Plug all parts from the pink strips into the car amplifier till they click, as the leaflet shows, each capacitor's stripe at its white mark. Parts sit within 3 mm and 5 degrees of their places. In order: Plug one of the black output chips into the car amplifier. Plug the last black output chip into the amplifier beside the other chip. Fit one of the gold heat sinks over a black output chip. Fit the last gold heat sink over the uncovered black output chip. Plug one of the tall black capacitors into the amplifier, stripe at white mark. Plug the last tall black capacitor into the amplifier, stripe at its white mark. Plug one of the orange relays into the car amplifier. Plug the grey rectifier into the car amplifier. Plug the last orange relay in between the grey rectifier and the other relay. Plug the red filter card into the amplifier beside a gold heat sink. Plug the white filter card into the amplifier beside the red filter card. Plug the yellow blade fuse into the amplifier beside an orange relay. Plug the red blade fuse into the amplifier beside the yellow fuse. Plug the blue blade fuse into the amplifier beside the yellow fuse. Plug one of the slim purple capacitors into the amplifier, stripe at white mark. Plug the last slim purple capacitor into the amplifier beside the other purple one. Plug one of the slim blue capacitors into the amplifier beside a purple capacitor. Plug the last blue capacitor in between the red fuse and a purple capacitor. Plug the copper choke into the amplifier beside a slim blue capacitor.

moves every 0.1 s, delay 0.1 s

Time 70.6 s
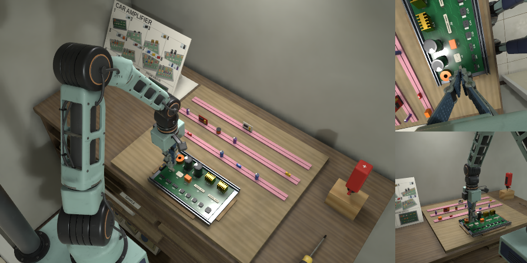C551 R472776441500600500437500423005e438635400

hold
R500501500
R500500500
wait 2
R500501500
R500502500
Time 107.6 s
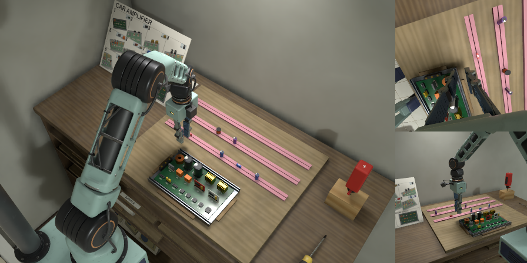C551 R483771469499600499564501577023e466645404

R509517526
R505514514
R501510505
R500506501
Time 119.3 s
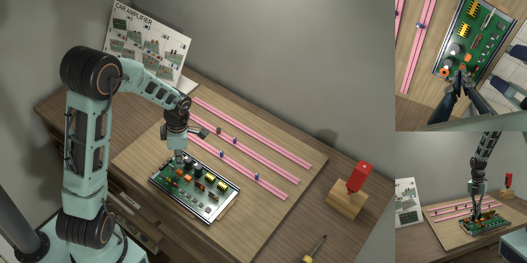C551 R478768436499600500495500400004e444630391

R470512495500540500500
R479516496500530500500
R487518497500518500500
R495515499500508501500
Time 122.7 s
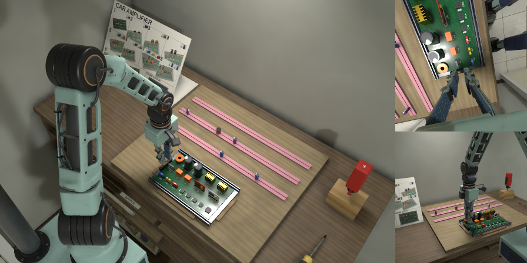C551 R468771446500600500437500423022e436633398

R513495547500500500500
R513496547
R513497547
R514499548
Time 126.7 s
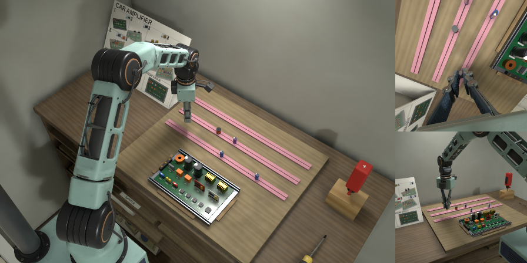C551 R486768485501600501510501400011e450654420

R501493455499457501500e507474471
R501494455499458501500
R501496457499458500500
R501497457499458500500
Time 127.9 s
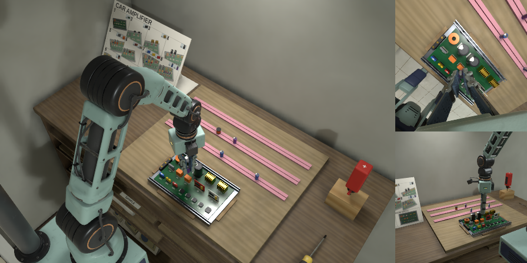C551 R487767424500600501585499553012e457628378

R500518469499470500500
R501520482499481500500
R501516492499491500500
R500510498500498500500
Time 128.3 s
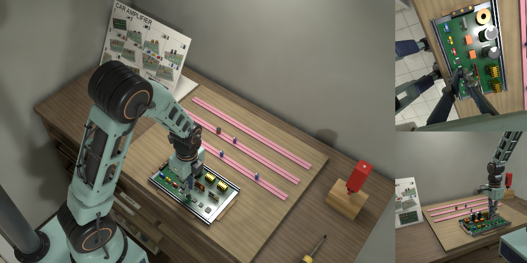C551 R488775415500600500563500577011e462630377

hold
R500501500
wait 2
R500501500
R500502500
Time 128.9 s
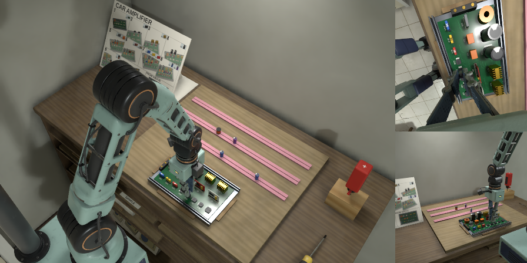C551 R487776415500600500563500577012e463630378

R500504500
R500505500
R500505500
R500506500
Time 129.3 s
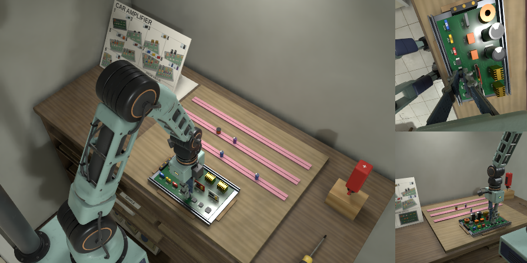C551 R487778415500600500563500577011e464631379

R500507500
R500508500
hold
hold
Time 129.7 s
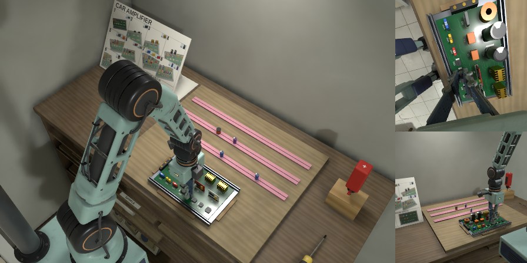C551 R487779415500600500563500577011e465631380

R500503500
R500501500
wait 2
R500501500500500500510
R500501500500500500508
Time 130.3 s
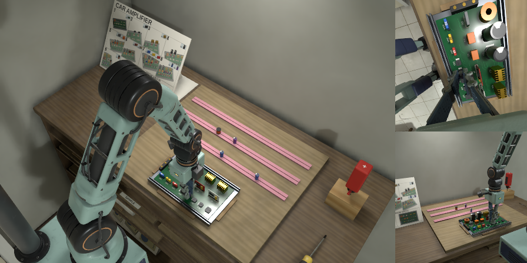C551 R487779415500600500563500577011e465631380

hold
hold
R500494500
R500485500
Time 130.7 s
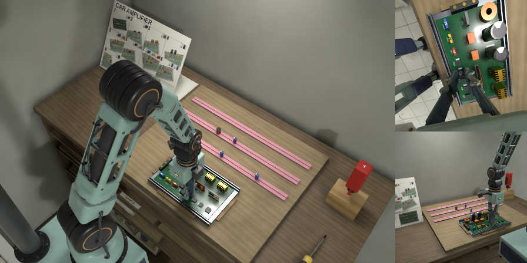C551 R487779415500600500563500577020e465632380

R505476507
R513470519
R522473531500500500508
R528483538
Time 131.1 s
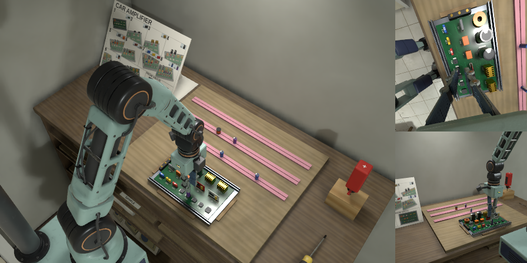C551 R490769419500600500563500577020e460629375

R531493542
R532497544
R532500544
R532503544
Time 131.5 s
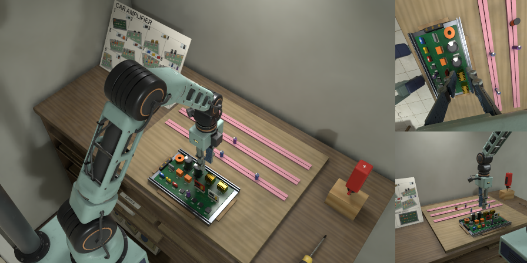C551 R503764437499600500563500577028e468634383

R532505545
R532507544
R531509543
R530513542
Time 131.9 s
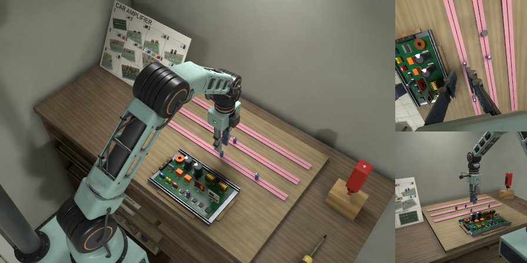C551 R517766456499600500563501577028e479647395

R526516536
R518518525
R510515514
R504510506
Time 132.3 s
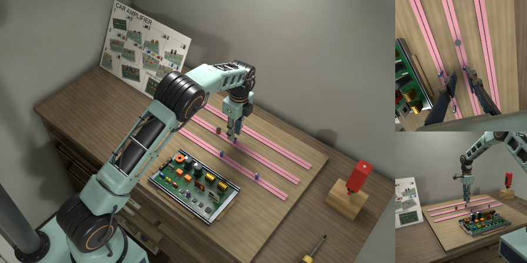C551 R528773472499600499564501577028e486663406

R501506502
R500502500
hold
hold
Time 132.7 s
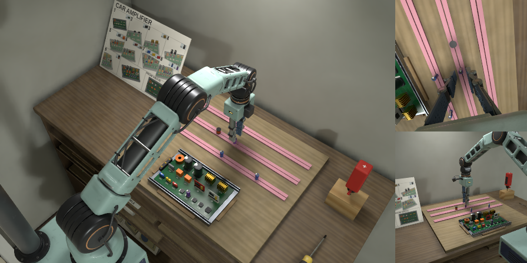C551 R529776473500600500563500577028e487665407

hold
hold
R500505500
R500510500
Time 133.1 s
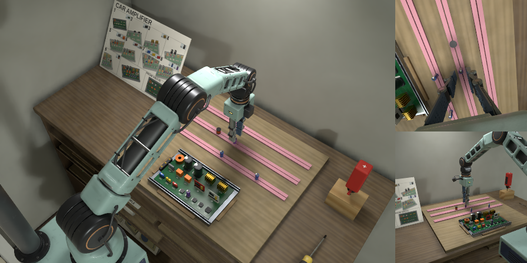C551 R529776473500600500563500577028e487665407

R500512500
R500511500
R500509500
R500506500
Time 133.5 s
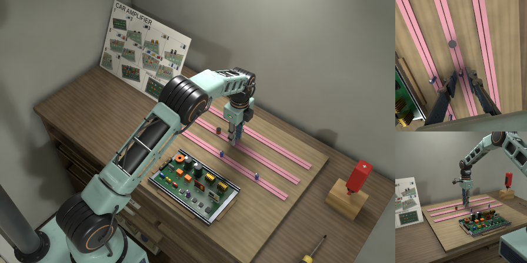C551 R529781473500600500563500577028e488667408

R500503500
hold
hold
R500500500500500500472
hold
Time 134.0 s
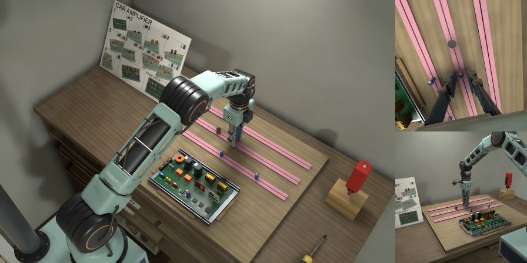C551 R529782473500600500563500577028e488668409

hold
hold
hold
hold
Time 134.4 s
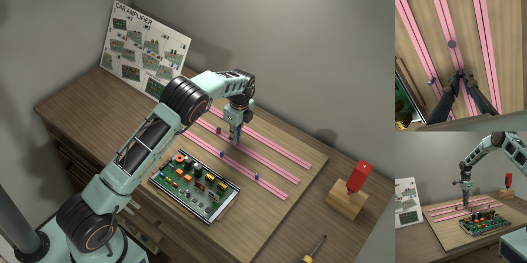C551 R529782473500600500563500577012e488668409

R500498500
R500494500
R498488496
R493483489
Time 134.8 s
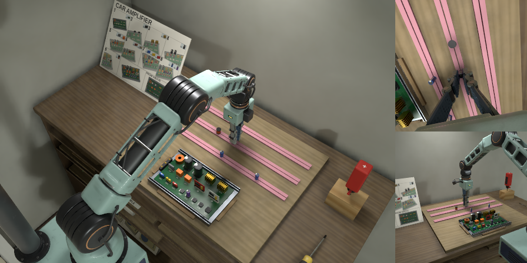C551 R529781473500600500563500577012e488667408

R487479479
R481478468
R477479460499500501500
R475482457
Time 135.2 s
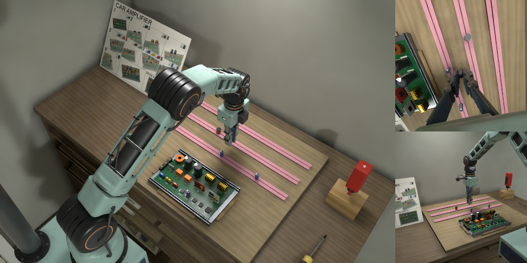C551 R523772462501600501563499577012e483655401

R474485455
R474488456
R474490457
R474492456
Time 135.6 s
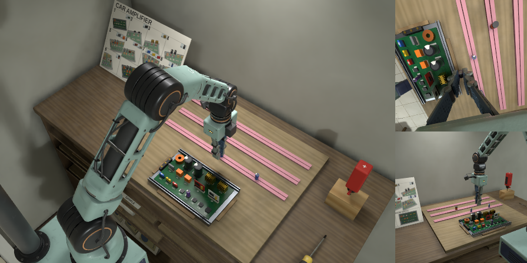C551 R510765440500600501563499577012e472637384

R474496455
R473500454
R475506457
R476515459
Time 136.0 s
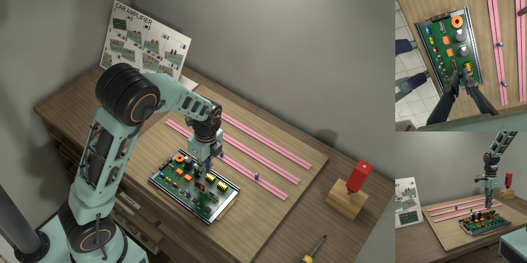C551 R499764422500600501563499577012e464630376

R481522468
R489525481
R496520493
R499514498
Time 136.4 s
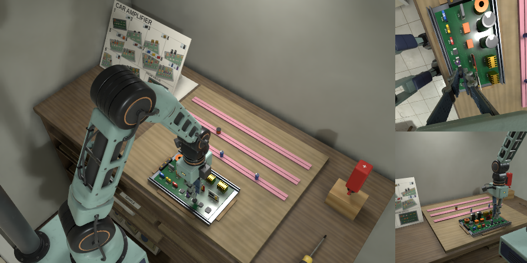C551 R493773411499600500563500577012e463629373

R500506500
R500502500
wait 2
R500501501
R500502501
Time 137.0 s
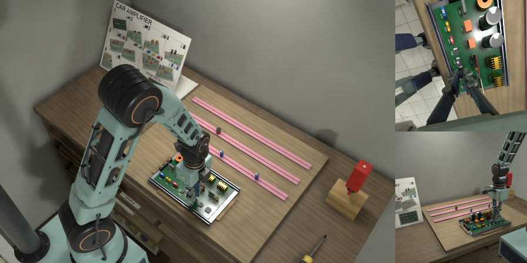C551 R493776410500600500563500577012e465630375

R501503500
R501504500
R500505500
R500506500
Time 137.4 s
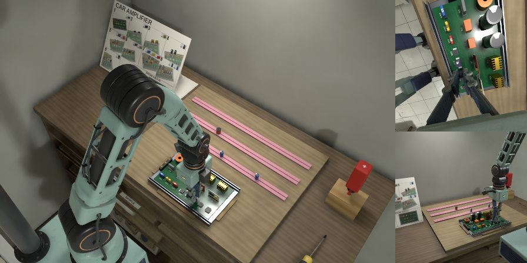C551 R493777410500600500563500577012e466631376

R500508500
R500508500
R500507500
hold
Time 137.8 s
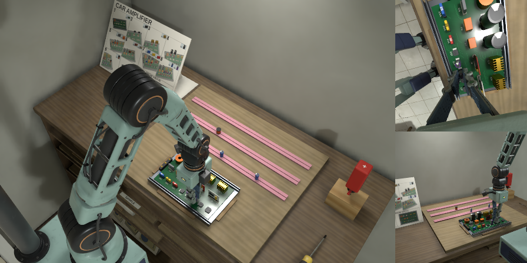C551 R493779410500600500563500577011e468632377

R500503500
R500502500
hold
hold
R500502500500500500510
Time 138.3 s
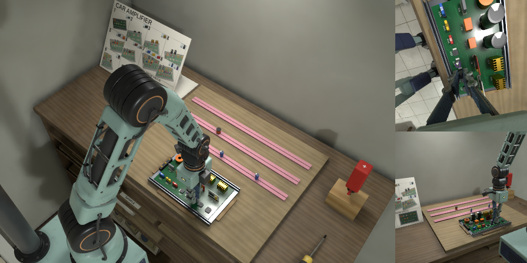C551 R493779410500600500563500577011e467632377

R500502500500500500508
hold
hold
R500494500
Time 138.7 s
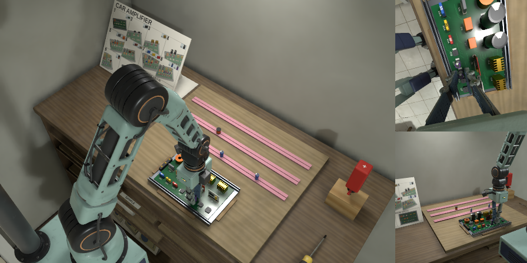C551 R493779410500600500563500578020e468632377

R500484500
R507475503
R520469509
R534472515500500500508
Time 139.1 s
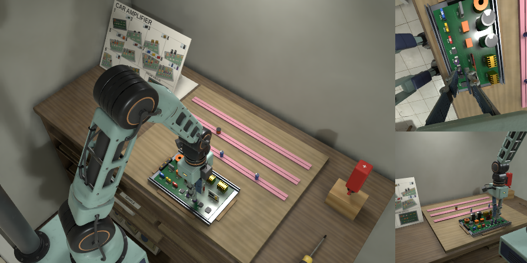C551 R495771411500600500563500577020e464629373

R543482519
R548491520
R550497521e527517514
R551500521e529520516
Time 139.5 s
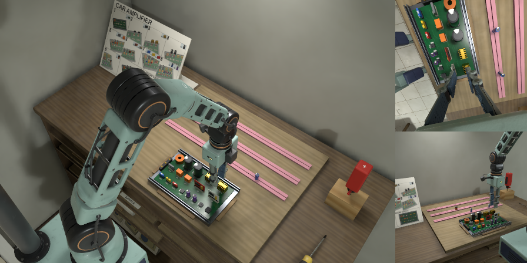C551 R514764420500600500563500577028e469631373

R549504521e530523515
R549509521e532527516
R547515520e532531516
R540519517e528530515
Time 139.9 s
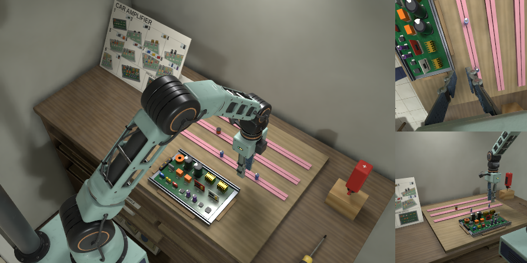C551 R536766429499600500563501577028e483642380

R526522511e520524512
R513519506501500499500e512515508
R504513502
R500507500
